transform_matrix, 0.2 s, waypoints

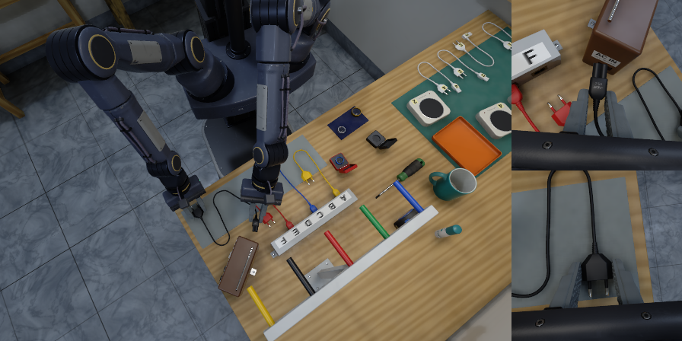R 440 -338 17, 42 6 -91, 15 -99 0, 34. L 546 -178 81, 45 -39 -81, -45 -88 17, 18. Base. Camera 716 -227 938, -33 11 -94, 39 92 -3
right matrix: 0.897 0.149 0.416 0.440 0.135 -0.989 0.065 -0.338 0.421 -0.002 -0.907 0.017; gripper: 0.034
left matrix: 0.775 -0.448 0.445 0.546 -0.286 -0.877 -0.386 -0.178 0.564 0.172 -0.808 0.081; gripper: 0.018
base: 0.000 0.000 0.000

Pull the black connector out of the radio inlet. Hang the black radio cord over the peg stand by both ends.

right matrix: 0.824 0.271 0.497 0.449 0.298 -0.954 0.027 -0.338 0.481 0.126 -0.867 0.081; gripper: 0.000
left matrix: 0.795 -0.358 0.490 0.541 -0.161 -0.903 -0.399 -0.173 0.585 0.238 -0.775 0.090; gripper: 0.000
base: 0.000 0.000 -0.001
